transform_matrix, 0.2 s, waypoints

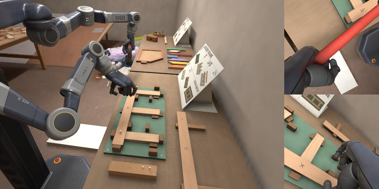R 458 117 147, 0 0 -100, 100 0 0, 35, tips 15 13 110, 15 81 111, 7 43 74, -10 40 66, -22 39 59. L 358 569 195, -74 -24 -62, -66 8 75, 0, tips 35 -65 102, 21 -42 64, 5 -40 64, -10 -37 60, -22 -34 57. Base. Camera 597 -510 573, -7 83 -55, 99 10 3
right matrix: 0.002 1.000 -0.001 0.458 1.000 -0.002 -0.003 0.117 -0.003 -0.001 -1.000 0.147; gripper: 0.035; thumb: 0.015 0.013 0.110; index: 0.015 0.081 0.111; middle: 0.007 0.043 0.074; ring: -0.010 0.040 0.066; little: -0.022 0.039 0.059
left matrix: 0.128 -0.655 -0.745 0.358 -0.968 0.082 -0.238 0.569 0.217 0.751 -0.624 0.195; gripper: 0.000; thumb: 0.035 -0.065 0.102; index: 0.021 -0.042 0.064; middle: 0.005 -0.040 0.064; ring: -0.010 -0.037 0.060; little: -0.022 -0.034 0.057
base: 0.000 0.000 0.000

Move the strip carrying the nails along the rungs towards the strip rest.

right matrix: 0.000 1.000 0.000 0.459 1.000 0.000 -0.003 0.118 -0.003 0.000 -1.000 0.147; thumb: 0.015 0.012 0.110; middle: 0.007 0.044 0.074; little: -0.021 0.039 0.059
left matrix: 0.125 -0.663 -0.738 0.358 -0.964 0.094 -0.248 0.569 0.234 0.743 -0.627 0.196; thumb: 0.034 -0.066 0.101; index: 0.021 -0.044 0.061; middle: 0.005 -0.041 0.061; ring: -0.010 -0.044 0.052; little: -0.022 -0.041 0.046
